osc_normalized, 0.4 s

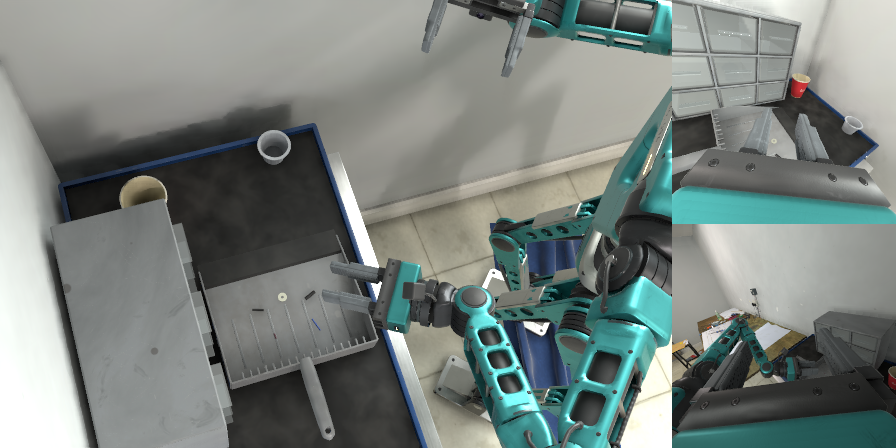R 395 125 475, -15 98 -9, 99 15 -6, 94. L 421 372 154, 95 19 -25, 20 -98 1, 35. Camera 360 765 1373, 8 -36 -93, -89 -45 10

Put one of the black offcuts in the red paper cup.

[0.000, 0.000, 0.000, 0.000, 0.000, 0.000, -1.00, 0.050, -0.090, -0.262, -0.086, 0.084, 0.411, 0.34]
